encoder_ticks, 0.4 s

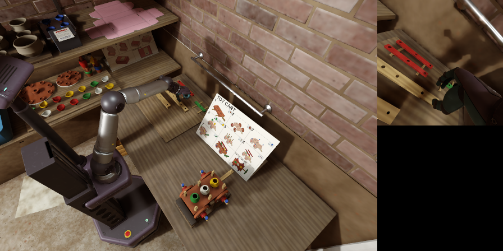R joints -16 32 0 79 -15 34 23, 667 162 903, 0 0 -100, 100 4 0, 35, tips 15 22 124, 23 72 126, 6 72 125, -10 40 66, -21 39 60. Torso joints 524. Base. Camera 169 -610 1865, 34 48 -81, 81 -58 -1
1863,2413,2044,2945,1880,2433,2315,35,15,22,124,23,72,126,6,72,125,-10,40,66,-21,39,60,524,0,0,2048

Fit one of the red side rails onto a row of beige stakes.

1763,2593,2011,2691,1858,2529,2411,35,15,21,124,23,71,126,6,72,125,-10,40,65,-21,39,59,524,0,0,2048
